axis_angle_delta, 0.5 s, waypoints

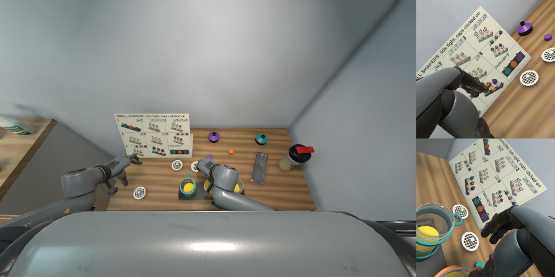R 329 14 989, 1 0 -100, 79 61 1, 56, tips 17 11 124, 27 83 125, 6 83 125, -13 40 66. L 326 351 1024, 0 1 -100, -96 27 1, 94, tips 17 10 123, 28 -99 126, 6 -103 124, -13 -40 67. Base. Head 0 58. Camera 119 0 1650, 53 0 -85, 0 -100 0

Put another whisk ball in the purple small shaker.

right position: 4.0 -8.6 -1.3; rotation: 0.00 0.00 -1.00 21.3; gripper: 5.6; thumb: 0.0 0.0 0.0; index: 0.0 0.0 0.0; middle: 0.0 -0.1 0.0; ring: 0.0 0.0 0.0
left position: 0.0 0.0 0.0; gripper: 9.4; thumb: 0.0 0.0 0.0; index: 0.0 -0.4 -0.2; middle: 0.0 0.0 0.0; ring: 0.0 0.0 -0.1
base: 0.0 0.0 0.0
